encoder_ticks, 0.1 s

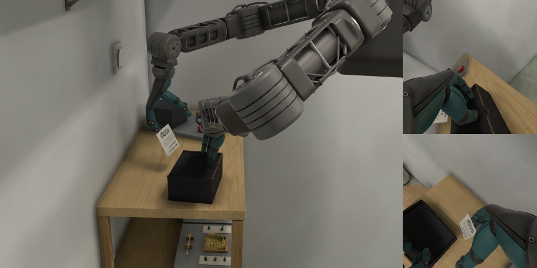R joints 74 8 -87 72 70 -85 47, 512 42 1027, -52 -19 -83, 80 23 -55, 85, tips 15 -3 124, 21 100 125, 4 96 126, -13 97 122. L joints 50 60 -88 121 63 -25 -28, 384 94 953, 24 -13 -96, -9 98 -16, 26, tips 15 -26 124, 21 -68 125, 4 -67 125, -12 -68 122. Torso joints 495. Base. Camera 86 1262 1473, 25 -90 -35, -96 -27 -1
2890,2135,1062,2863,2849,1078,2586,85,15,-3,124,21,100,125,4,96,126,-13,97,122,2613,2736,1047,3426,2763,1759,1728,26,15,-26,124,21,-68,125,4,-67,125,-12,-68,122,495,0,0,2048

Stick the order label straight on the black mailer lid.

2890,2134,1062,2862,2849,1078,2586,83,15,-3,124,21,96,126,4,96,126,-12,96,122,2639,2725,1047,3400,2824,1754,1685,27,16,-26,125,21,-68,126,4,-67,125,-12,-68,122,495,0,0,2048
